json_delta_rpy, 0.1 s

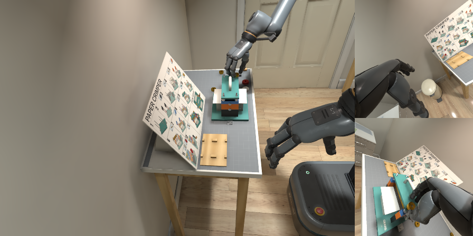R 566 -169 950, 11 9 -99, 76 63 14, 30, tips 17 23 123, 26 70 125, 6 70 125, -13 40 67. L 479 426 1159, 0 0 -100, -100 -1 0, 96, tips 17 13 122, 29 -106 123, 6 -107 125, -18 -107 121. Base. Camera 643 778 1609, 17 -70 -69, -99 -10 -14

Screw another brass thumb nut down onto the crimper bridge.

{"right": {"position": {"x": -0.2, "y": 0.6, "z": 0.1}, "rotation": {"roll": 0.0, "pitch": 0.2, "yaw": 3.1}}}
